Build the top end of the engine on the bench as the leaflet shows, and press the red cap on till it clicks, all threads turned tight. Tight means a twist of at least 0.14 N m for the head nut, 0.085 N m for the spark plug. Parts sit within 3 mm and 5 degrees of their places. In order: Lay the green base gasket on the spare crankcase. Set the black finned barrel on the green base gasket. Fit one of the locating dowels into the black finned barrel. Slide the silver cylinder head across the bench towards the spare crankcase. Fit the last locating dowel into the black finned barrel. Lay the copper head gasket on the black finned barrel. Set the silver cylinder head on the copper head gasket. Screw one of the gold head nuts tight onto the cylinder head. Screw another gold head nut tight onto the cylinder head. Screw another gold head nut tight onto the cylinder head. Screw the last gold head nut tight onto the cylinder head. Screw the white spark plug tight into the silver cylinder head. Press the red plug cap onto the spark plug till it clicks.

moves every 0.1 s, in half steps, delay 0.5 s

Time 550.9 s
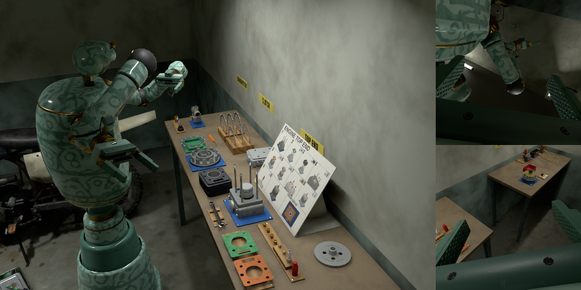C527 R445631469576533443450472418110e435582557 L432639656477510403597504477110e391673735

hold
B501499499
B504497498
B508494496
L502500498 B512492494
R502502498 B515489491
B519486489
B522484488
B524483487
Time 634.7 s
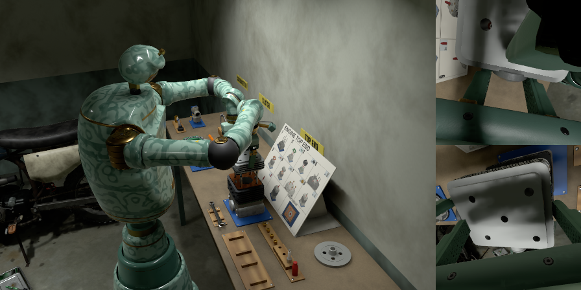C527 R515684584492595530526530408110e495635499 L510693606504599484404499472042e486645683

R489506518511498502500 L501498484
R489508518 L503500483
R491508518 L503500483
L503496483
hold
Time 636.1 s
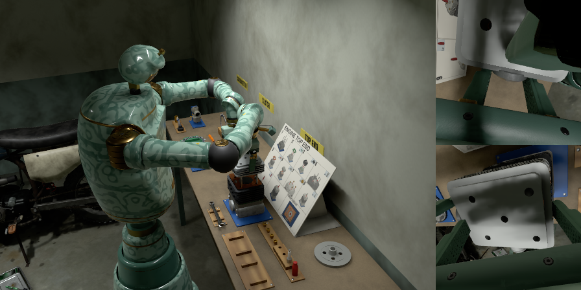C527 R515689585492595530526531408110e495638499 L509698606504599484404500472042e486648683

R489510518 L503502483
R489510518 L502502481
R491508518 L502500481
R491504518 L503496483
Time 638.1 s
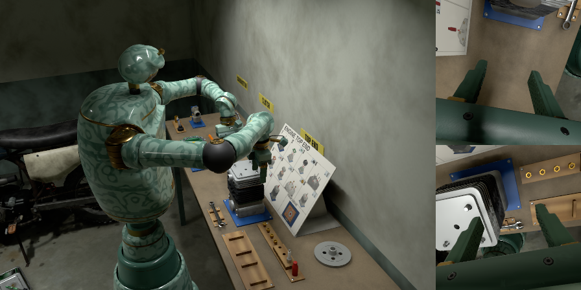C527 R527695560498600508527508404070e493633492 L503703628506598481404501473056e467649704

R498592498
R498564500 L500500500
R498532500
hold
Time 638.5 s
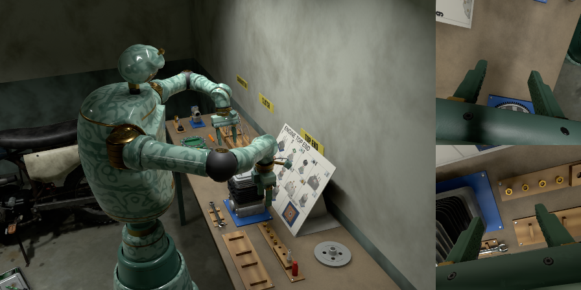C527 R530722556500600500527500404040e494648496 L498699644506598481404501473056e452645713

hold
R502506500500498500500
R502512500
R500512500
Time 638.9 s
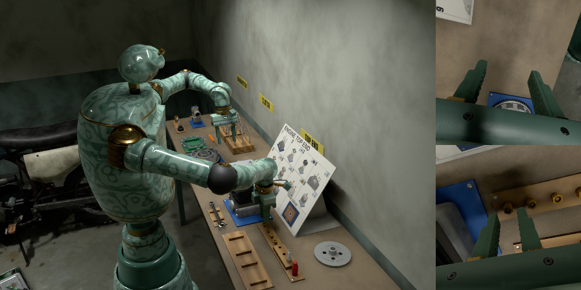C527 R530740556500600500527500404025e493657499 L498699645506598481404501474056e452645713

R500510500
hold
hold
R500498500500500500476
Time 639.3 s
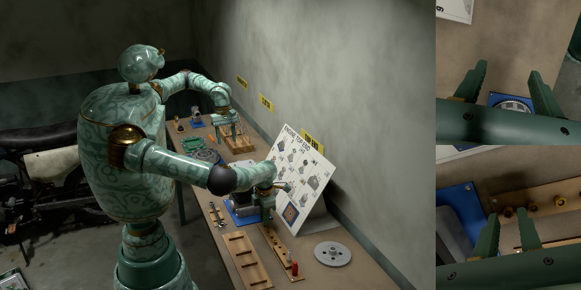C527 R530741556500600500528500404025e493657499 L498699645506598481404501474056e452645713

hold
hold
hold
hold
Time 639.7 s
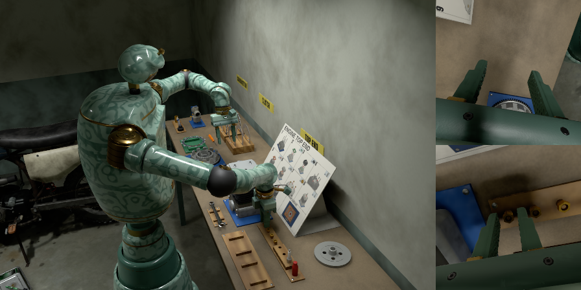C527 R530743556500600500528500404025e493659500 L498699645506598481404501473056e452645713

hold
hold
hold
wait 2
R500474500
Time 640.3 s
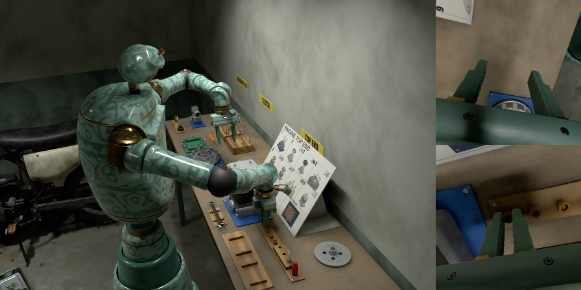C527 R530743556500600500528500404012e493659500 L498699645506598481404501474056e452645713

R500444500
R498416500500496502500
R498402502500486502500
R497406505500454502500
R497418507500420500500
R498424509500406500500
R498424509500404500500
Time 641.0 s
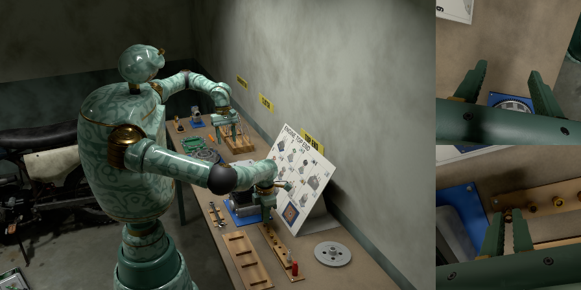C527 R530737556500600500528500404012e493655498 L498699645506598481404501474056e452645713

R498426509500404500500
R498428509500404502500
R496438513500404502500
R496452519500404500500
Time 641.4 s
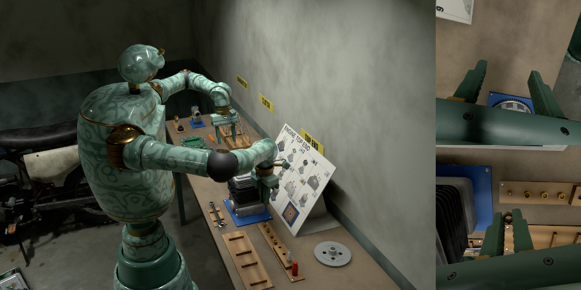C527 R530717557500600500559500419012e494642496 L498699645506598481404501473056e452645713

R493466526500404500500
R491474528500404500500
R492484532500404500500
R491494536500404500500
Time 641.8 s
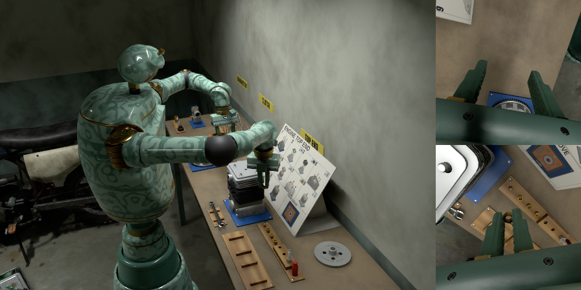C527 R530701558500600500598500479012e494629497 L498699645506598481404501474056e452645713

R490502541500404500500
R492506542502404500500
R492506540502408500500
R491506536500416500500
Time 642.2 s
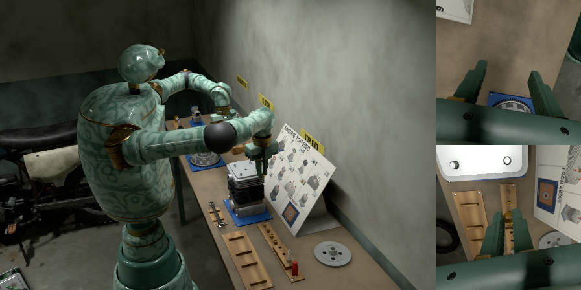C527 R528693564500600500587500550012e494622501 L498699645506598481404501474056e452645713

R493504528500434500500
R494504520500456500500
R496502509500478500500
hold
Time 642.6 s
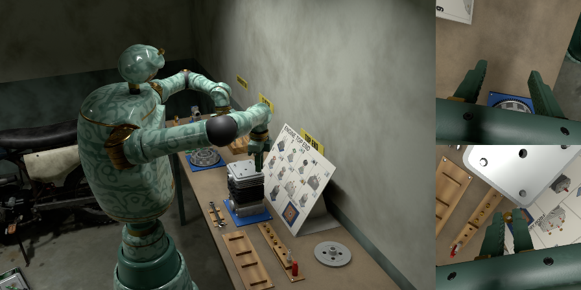C527 R527693572500600500531500595012e495621508 L498699645506598481404501474056e452645713

hold
R500498498500500500500
hold
R498504498500496500500
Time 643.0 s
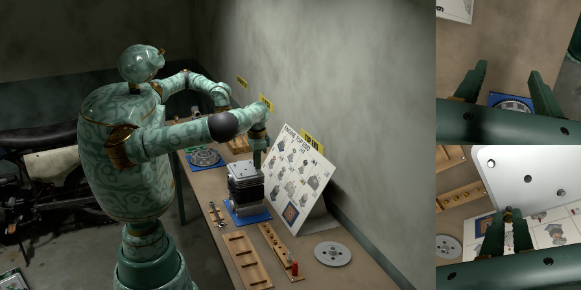C527 R525694579500600500481500598012e496621514 L498699645506598481404501474056e452645713

R498510498502492500500
R498514498502492500500
R500514498
R500510498500498498500
hold
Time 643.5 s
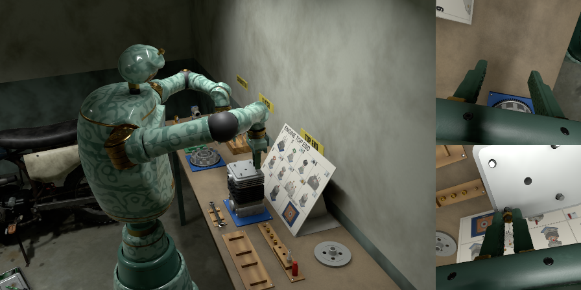C527 R525694579500600500477500597012e496621514 L498699645506598481404501474056e452645713

hold
R500502500500550500500
R500502500500600500500
R500502498500616502500
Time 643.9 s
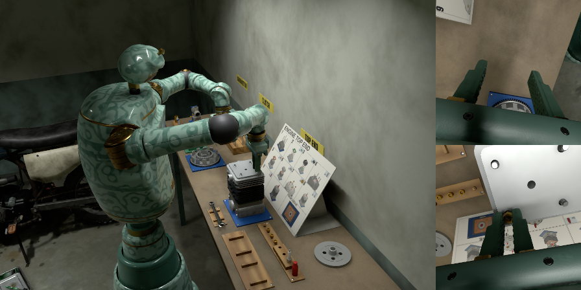C527 R525697579500600501473499596012e496623514 L498699645506598481404501473056e452645713

R500502498500618502500
R500502498500620500500
R500502498500620500500
R499502496500620500500
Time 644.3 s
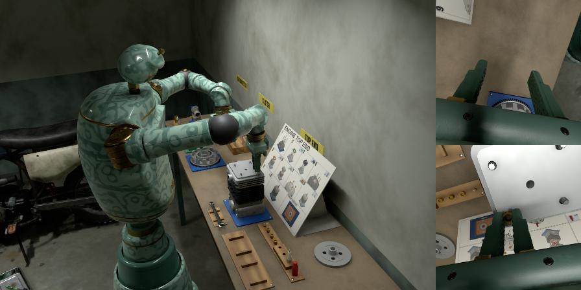C527 R525697579501600501487500599012e497623513 L498699645506598481404501473056e452645713

R499502496500620500500e503520493
R499502496500620502500
R497502496500620502500
R497502496500620500500
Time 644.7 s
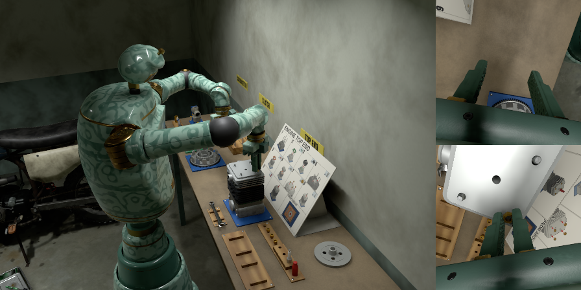C527 R525697579501600501569499573012e497625513 L498699645506598481404501473056e452645713

R497502496500618500500
R497502496500618502500
R495502497500620502500
R495502497500620502500
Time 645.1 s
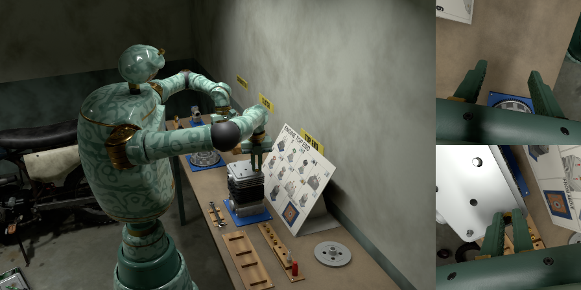C527 R525697579500600501600500492012e497628512 L498699645506598481404501473056e452645713

R495502497500620502500
R495502497500620502500
R495502497500620502500
R496502499500620502500e500528498
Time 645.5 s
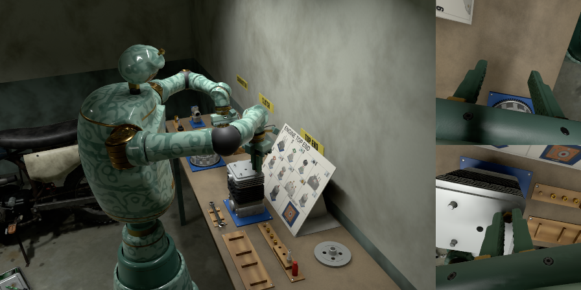C527 R525697579501600501556500417012e498631511 L498699645506598481404501474056e452645713

R496502499500620502500
R496502499500620502500
R496502499500618502500
R496502499502618502500
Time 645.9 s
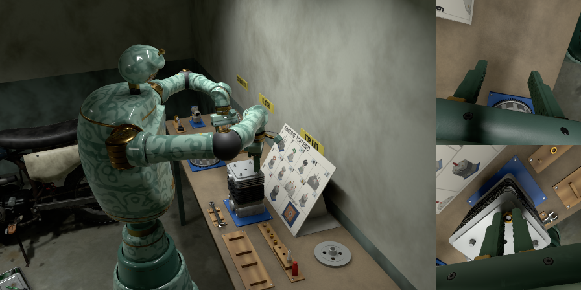C527 R525697579501600501459501409012e498636510 L498699645506598481404501474056e452645713

R498502498502604502512
R498502500500520502500
R498502500500430500500
R498498500500390500500
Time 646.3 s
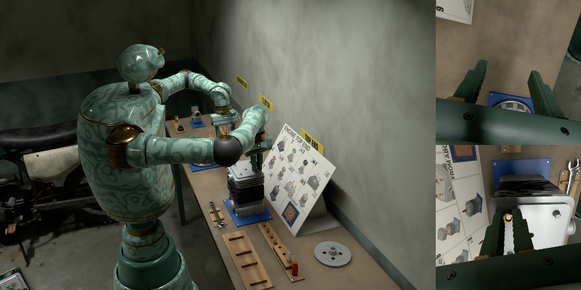C527 R525697579501600500406501465012e498640510 L498699645506598481404501474056e452645713

R500498498500384500500
R500498500500382500500
R500498500500382500500
R498498500500382500500
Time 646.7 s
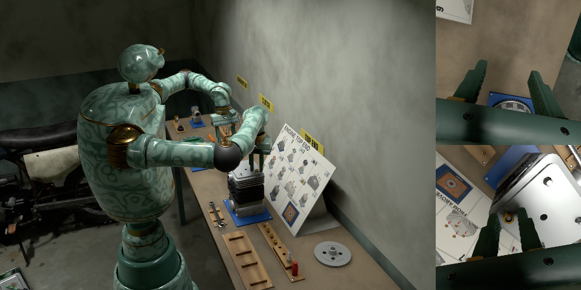C527 R525698579500600500402500521024e498644510 L498699645506598481404501474056e452645713

R498498500500382500500
R498498500500382500500
R500498500500384500500
R500498500500382500500
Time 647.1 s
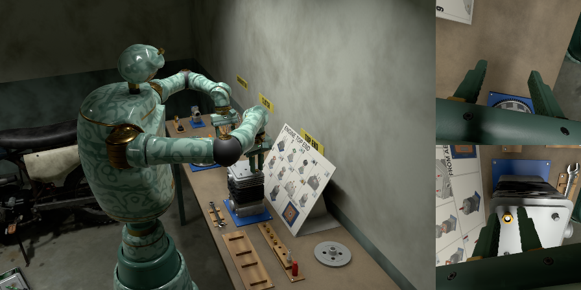C527 R525698579500600500420500440024e498638510 L498699645506598481404501474056e452645713

R498498500500382500500
R498500498500382500500e500494502
R500500500502382500500
R500500500502384500500
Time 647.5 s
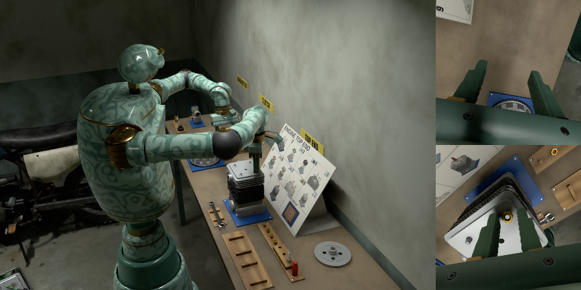C527 R525697579500600500498500400024e498633511 L498699645506598481404501474056e452645713

R500498500500384498496
R498498500500382498500
R498498500500382500500
R500498498500382500500
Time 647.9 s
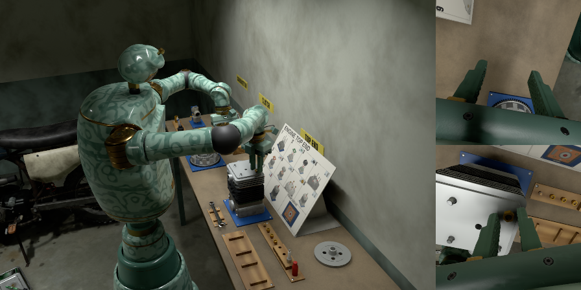C527 R525697579500600500577500436024e497630512 L498699645506598481404501474056e452645713

R500500498500382500500
R498498500500382500500
R500498500500382500500
R500500500500382500500
